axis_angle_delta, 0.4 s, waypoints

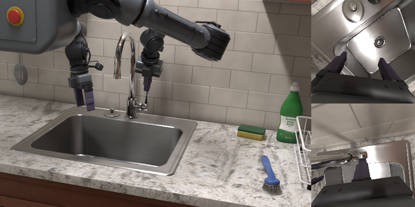R 494 -252 312, 36 13 -92, 6 -99 -12, 0. L 386 -41 242, 0 -17 -99, -70 -70 12, 94. Base. Camera -1044 -649 733, 93 22 -29, 24 -97 5

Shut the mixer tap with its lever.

right position: 0.5 -0.1 0.1; rotation: 0.01 -0.90 -0.44 0.5
left position: 0.1 0.0 0.0; rotation: -0.29 -0.93 0.24 0.1
base: 0.0 0.0 0.0
